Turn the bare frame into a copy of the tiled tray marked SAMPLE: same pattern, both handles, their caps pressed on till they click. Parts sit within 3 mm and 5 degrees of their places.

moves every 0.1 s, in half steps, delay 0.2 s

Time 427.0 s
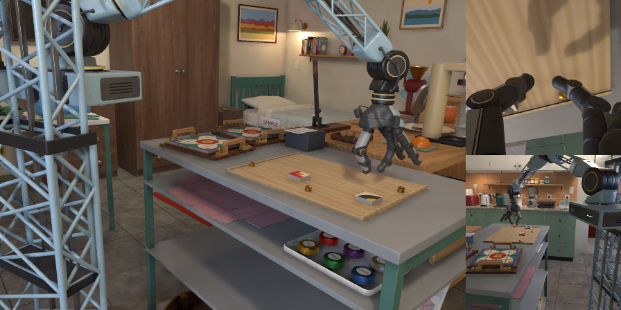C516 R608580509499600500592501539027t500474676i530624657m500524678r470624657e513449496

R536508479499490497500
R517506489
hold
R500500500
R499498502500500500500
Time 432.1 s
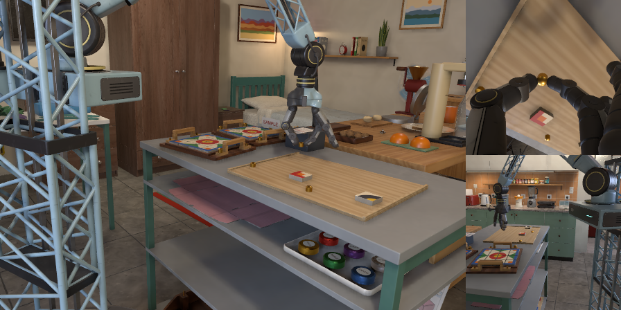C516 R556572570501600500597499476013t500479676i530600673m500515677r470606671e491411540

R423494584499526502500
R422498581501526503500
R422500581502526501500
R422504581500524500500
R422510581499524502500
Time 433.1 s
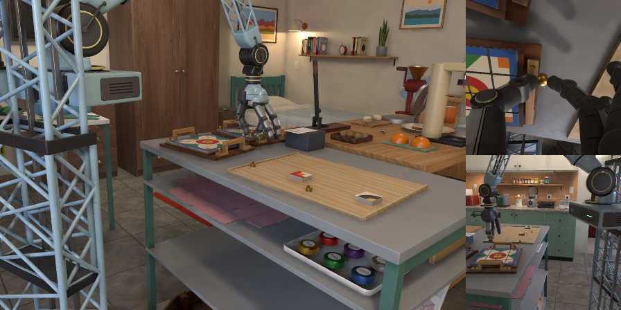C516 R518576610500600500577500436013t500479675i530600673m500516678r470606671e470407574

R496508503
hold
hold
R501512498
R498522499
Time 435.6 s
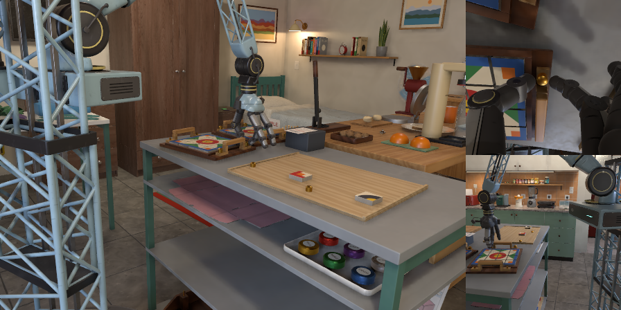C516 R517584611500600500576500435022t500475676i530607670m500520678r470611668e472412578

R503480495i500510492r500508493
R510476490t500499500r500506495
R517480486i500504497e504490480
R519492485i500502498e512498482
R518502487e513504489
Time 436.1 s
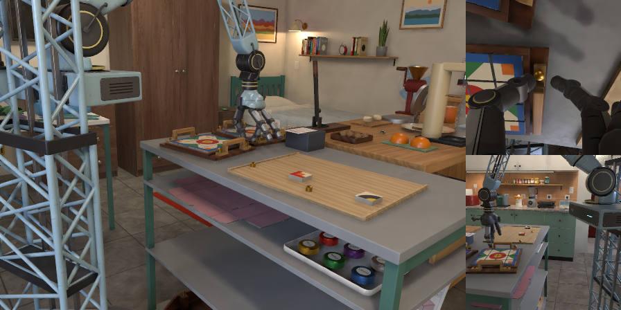C516 R519579609500600500576500435022t500476676i530624658m500522678r470624657e471409575

R511508492e511506497
R504512497e508508502
R500516500i500503497e506510506
R500520500i500503497e508514507
R501530498i500503497e509520512
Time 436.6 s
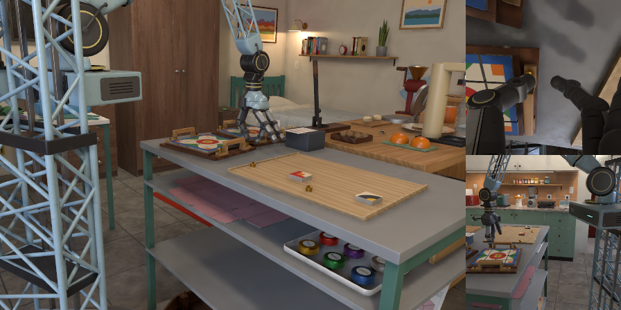C516 R521581608500600500576500435022t500476675i530619662m500522678r470625657e474410574

R502538496i500503497e511524517
R502536496t500498503i500503497e508522518
Rt500497504i500503497e504520522
R504534497496502495500t500496505
Rt500495505i500505496
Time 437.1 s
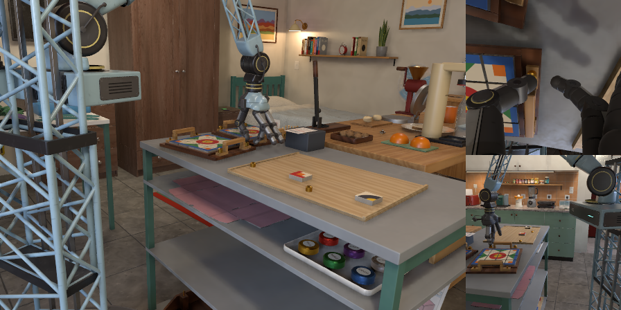C516 R520582608498600502576503435020t500479673i530616664m500522678r470625657e476411572

Rt500494506i500506495
R505534496t500493506
R505524496i500505496
R504510497t500490505i500505496m500502500
R501496498t500490504i500505496
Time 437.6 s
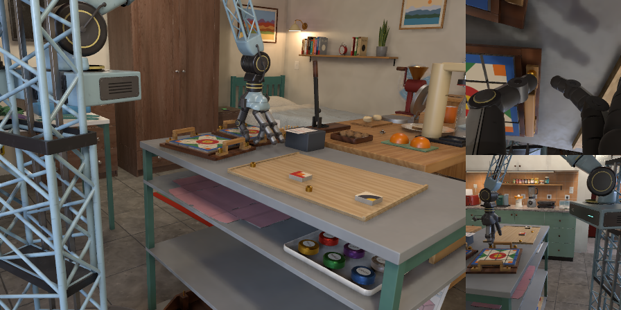C516 R521581608498600502576503435021t500478676i530619662m500522678r470625657e476411572

R499480497496498495500i500503497m500502500
R497464489497490496500
R498458474499480497500t500502498
R500464457498466499500t500504497
R499476447498456499500t500505497
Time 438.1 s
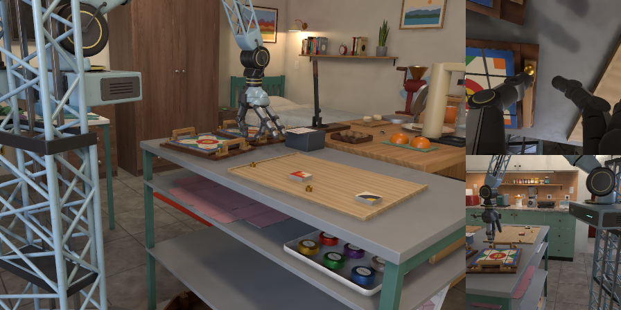C516 R521574605500600500581500441032t500469679i530624657m500524678r470625657e472405570

R499486443500452500500
R497496437500450500500e521486436
R498504436500448500500e523492437
R499510438499448502500e524498443
R497514437499448502500e526502448
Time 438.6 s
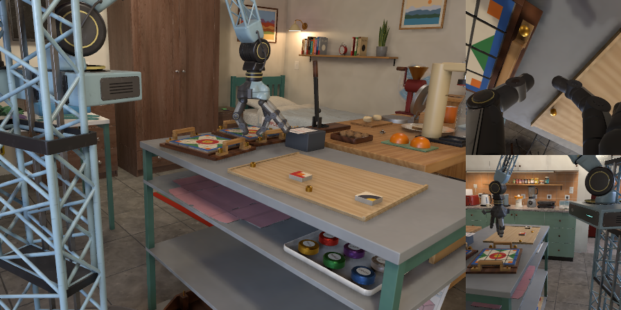C516 R521571589501600500598499483027t500474676i530624657m500524678r470625657e475400554

R497518437500448500500e526504448
R498522436500450500500e526508448
R499524438498450499500e527510451
R499524438498448499500e526510452
R499522438500448500500
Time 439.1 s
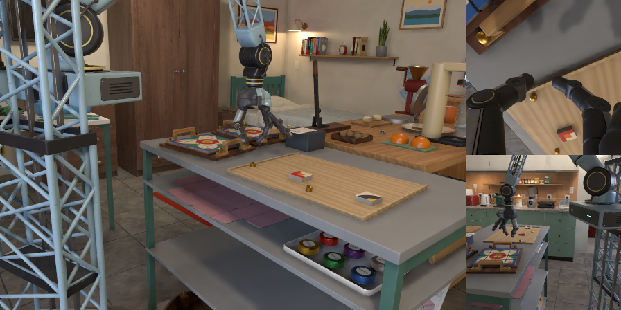C516 R520576572500600500595500531027t500474676i530624657m500524678r470625657e482401540

R497520442499454502500
R498520449500460500500
R499518463500468500500
R499514477498480499500
R499506488498492499500
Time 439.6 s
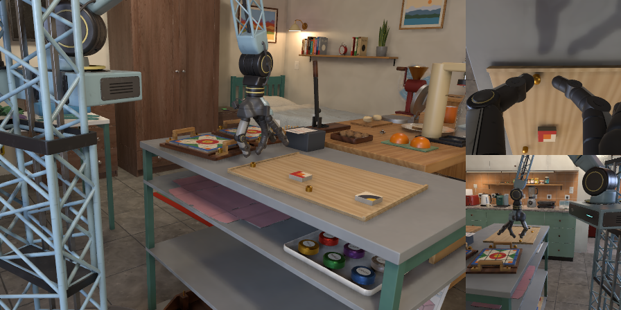C516 R519582558500600500574500567027t500474676i530624657m500524678r470625657e487404528

hold
R500500500500500500500
hold
R501502498
R502510492
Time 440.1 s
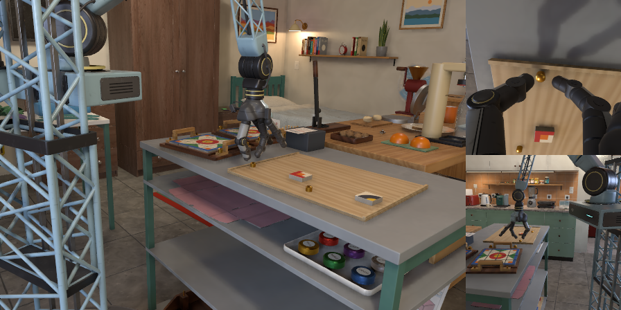C516 R519583556500600500571500570027t500474676i530624657m500524678r470625657e487405528

R505520487
R503526490
R500528496
R500518500
R500508500
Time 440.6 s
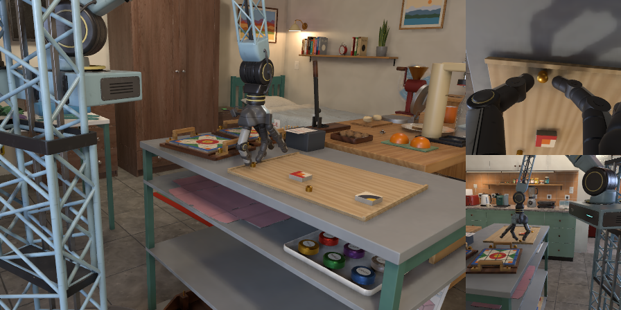C516 R520588554500600500571500570027t500474676i530624657m500524678r470625657e491409529

hold
hold
Rt500502500m500498500
Rt500505500m500495500
hold
R500504500t500505500m500495500
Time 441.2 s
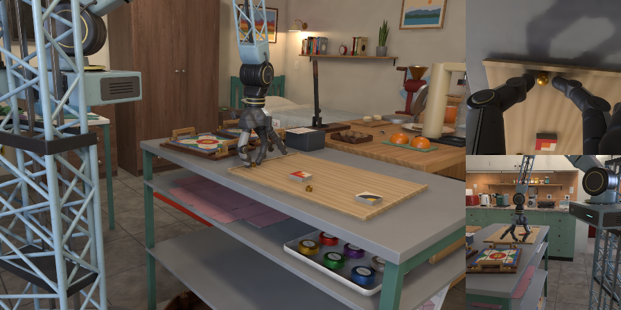C516 R520588554500600500571500570024t500475676i530624657m500522678r470625657e491409530

Rt500505500m500495500
Rt500505500m500495500
Rt500505500m500498500
Rt500502499i500499501m500496498r500499501
Rt500504498i500493506m500492496r500493506
hold
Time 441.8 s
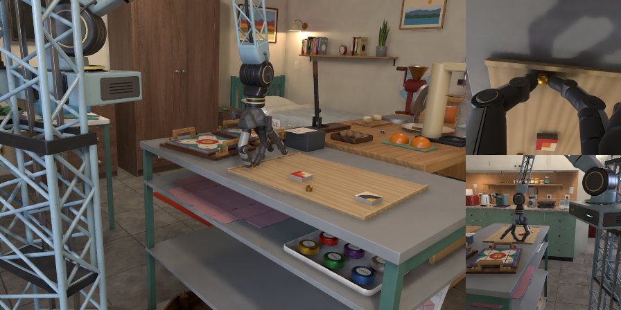C516 R520588554500600500571500570015t500480676i530624657m500517679r470625657e491409530

Rt500505498i500492506m500492497r500492506
Rt500505499i500492506r500492506
Ri500492506r500492506
Ri500492505r500492505
Ri500492505r500492505
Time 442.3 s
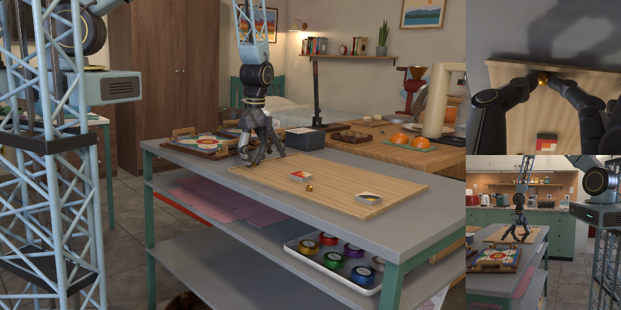C516 R520588554500600500571500570013t500480675i530614665m500516678r470615665e491409530

Ri500493504m500492498r500492505
R498498499i500492504r500492505
R498490499
R498482499
R498476499
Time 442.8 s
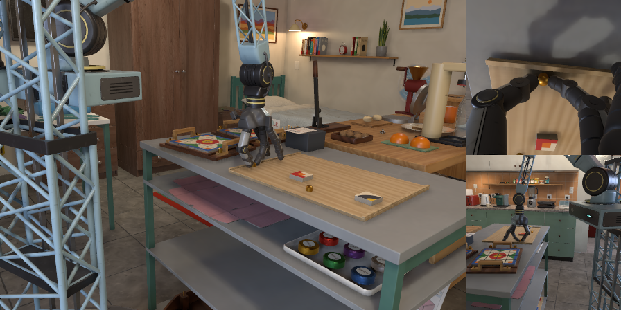C516 R520588554500600500571500570013t500480676i530602672m500516678r470603673e490408529

R500472500
R502468501
R498468504
R492468507500496500500
R474468522500484500500
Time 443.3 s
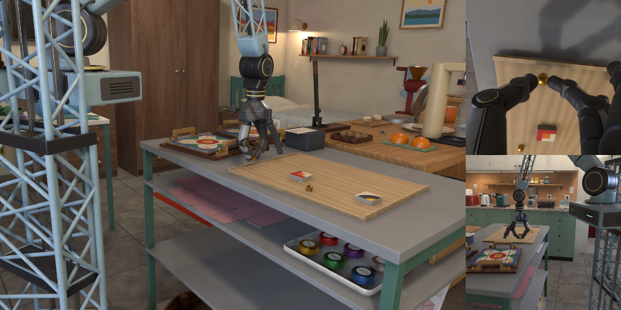C516 R520581554500600500571500570013t500480676i530600673m500516678r470601674e486403526

R456468540499474502500
R436470559499464502500
R426472569500456500500e466474529
R418476576500452500500e466478534
R415480577500450500500e468482538
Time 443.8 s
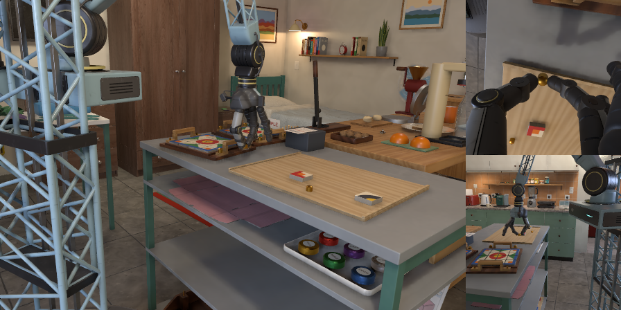C516 R509572565500600500554500584013t500480676i530600673m500516678r470601674e477396530

R415484577499450502500
R417488578499452502500
R416492575499452502500
R415496577502450501500
R415500577502450501500
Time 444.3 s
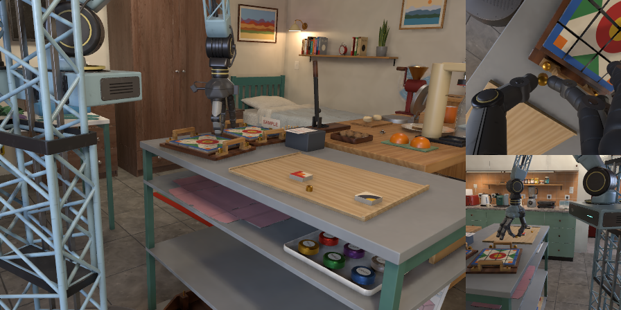C516 R486568586501600499510501600013t500480676i530600673m500516678r470601674e469392543

R415504577500452500500
R417508578499452502500e493516555
R417512578501450503500e497522555
R418518576502450501500e494526565
R416524575502452501500e492530573
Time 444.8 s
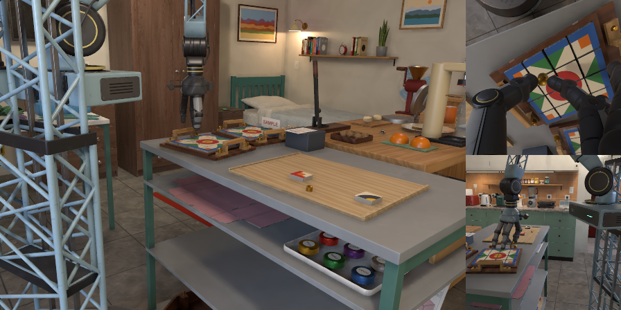C516 R463569607500600499463501593013t500480676i530600673m500516678r470601674e465395559

R421530571500456500500e491534575
R433532561500460500500
R449532548502470501500
R468528530502482501500
R485516515502492501500
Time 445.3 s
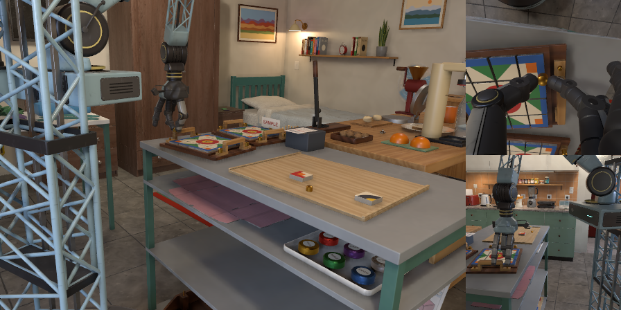C516 R443576626500600499429501570013t500480676i530600673m500516678r470601674e463404579

hold
hold
hold
R498510499
R499518497
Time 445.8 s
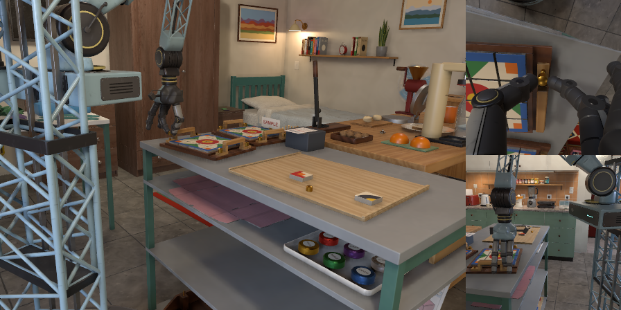C516 R440579629500600500425500566013t500480676i530600673m500516678r470601674e462406581

R498518499
R500512500
R501506498
R500504500
hold
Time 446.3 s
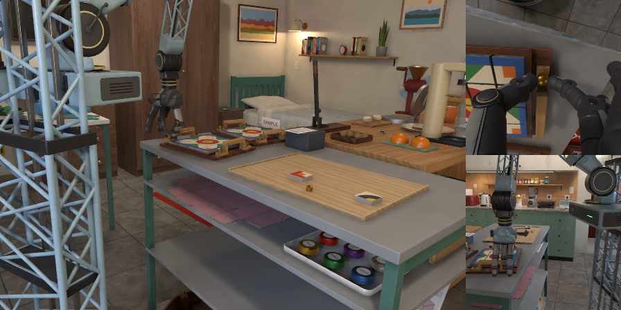C516 R440583628500600500425500566013t500480676i530600673m500516678r470601674e462408585

hold
hold
R500502500
Rt500504498m500495498
R500502500t500501499m500498499
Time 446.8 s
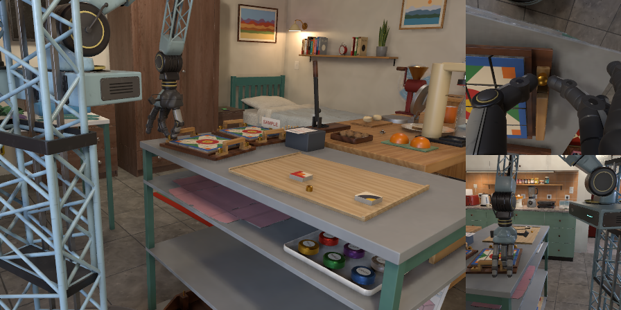C516 R440583628500600500425500566013t500480676i530600673m500516678r470601674e462408585

Rt500499500m500501500
hold
Rt500499500m500501500
Rt500499500m500501500
Rt500497500m500503500
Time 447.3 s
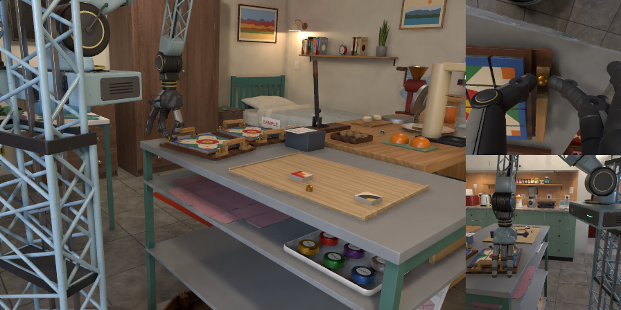C516 R440584628500600500425500566016t500478676i530600673m500518678r470601674e461408585

Rt500496500m500503500
Rt500498500i500511494m500504500r500511493
Ri500517489r500516490
R500498500i500519488r500516489
R497490501i500514490r500514490
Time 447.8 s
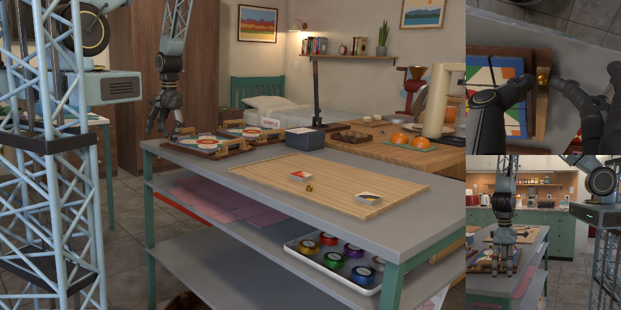C516 R440584628500600500425500566023t500475676i530605671m500521678r470605671e462408585

R495480502i500509493r500510492
R489478508
R483482516
R482490517498500499500i500502499r500502498
R483500514
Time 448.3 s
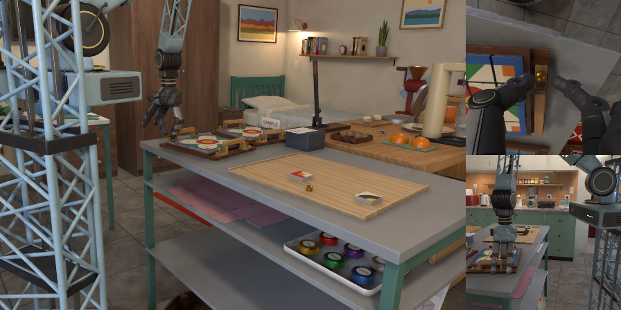C516 R438580630500600500425500566024t500475676i530623658m500522678r470623659e460406583

R491508509r500503497
R498512504
R500516500e506512510
R500522500i500502498
R499530502
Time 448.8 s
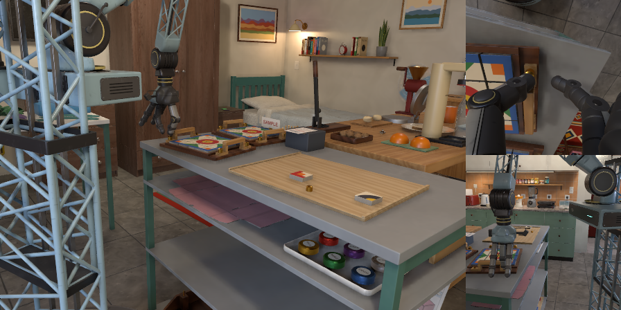C516 R436580632501600499425501566023t500476676i530623659m500522678r470622659e460407586

R498536504
R496536503
Rt500498503
R496534503t500498504
Rt500497505
